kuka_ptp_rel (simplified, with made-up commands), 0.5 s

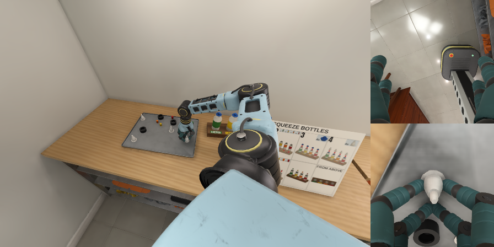R joints 60 85 -88 96 84 -63 -49, 388 -475 21, 0 0 -100, 48 88 0, 18, tips 19 -16 130, 19 19 131, -19 5 131, -19 -5 131. L joints 105 70 -94 103 -83 98 -57, 454 342 265, 0 0 -100, 0 -100 0, 112, tips 19 66 131, 19 -66 131, -19 -66 131, -19 66 131. Torso joints 781. Base. Head -54 44. Camera 101 -67 625, 42 -58 -70, -81 -58 0

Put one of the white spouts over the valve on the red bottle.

R: PTP_REL {A1 4.74, A2 7.24, A3 6.03, A4 7.03, A5 2.93, A6 -10.38, A7 -0.81}
R: GRIP(3.3)
R: SET_index({index_x 0.0, index_y -1.0, index_z -0.5})
R: SET_middle({middle_x 0.0, middle_y -0.9, middle_z 0.4})
R: SET_ring({ring_x 0.0, ring_y 1.2, ring_z 0.0})
L: PTP_REL {A1 0.01, A2 0.05, A3 0.01, A4 0.07, A5 0.00, A6 0.01, A7 0.02}
